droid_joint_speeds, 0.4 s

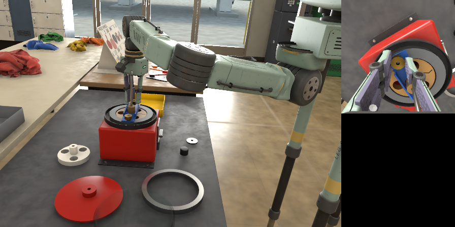R joints -34 101 83 100 -102 -95 53, 712 -144 176, 0 0 -100, -87 50 0, 23. Torso joints 615. Base. Camera 568 794 554, 1 -91 -42, -100 -4 6

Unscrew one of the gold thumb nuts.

[0.02, -0.10, -0.08, 0.00, 0.08, -0.10, 1.86, 0.69, 0.001, 0.000, 0.000, 0.000]
